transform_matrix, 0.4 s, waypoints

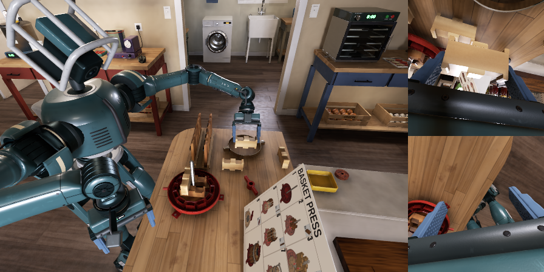R 385 -272 1003, 1 1 -100, -57 -82 -1, 106. L 554 305 918, 19 -61 -77, 95 31 0, 95. Base. Camera 665 -440 1504, -31 73 -61, 93 38 -2
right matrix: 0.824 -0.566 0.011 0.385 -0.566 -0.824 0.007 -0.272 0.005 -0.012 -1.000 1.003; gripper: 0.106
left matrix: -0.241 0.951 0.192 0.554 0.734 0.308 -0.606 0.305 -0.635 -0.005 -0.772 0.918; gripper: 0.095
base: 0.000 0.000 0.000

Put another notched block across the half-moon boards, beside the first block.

right matrix: 0.824 -0.566 0.011 0.385 -0.566 -0.824 0.008 -0.272 0.005 -0.013 -1.000 1.003
left matrix: 0.320 0.907 -0.272 0.511 0.699 -0.420 -0.579 0.207 -0.640 -0.005 -0.769 0.927; gripper: 0.082
